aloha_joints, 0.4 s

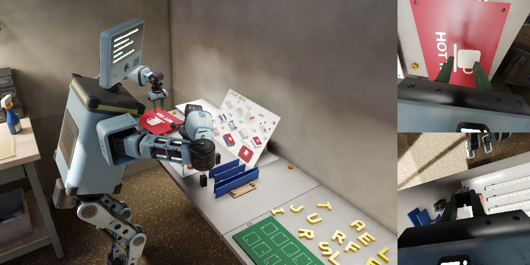R joints 114 57 -86 128 108 -98 76, 336 -234 1009, -24 0 -97, 5 100 -1, 26. L joints 115 59 -89 116 -88 92 -33, 440 283 990, 0 0 -100, -100 0 0, 41. Torso joints 443. Base. Camera -250 -1293 1842, 46 73 -51, 85 -53 1
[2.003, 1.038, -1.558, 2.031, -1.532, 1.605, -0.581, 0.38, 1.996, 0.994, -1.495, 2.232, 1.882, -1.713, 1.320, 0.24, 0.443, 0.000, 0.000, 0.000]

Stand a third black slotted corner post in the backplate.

[2.002, 1.038, -1.558, 2.031, -1.532, 1.605, -0.581, 0.38, 1.965, 1.000, -1.503, 2.257, 1.868, -1.700, 1.285, 0.00, 0.443, 0.000, 0.000, 0.000]
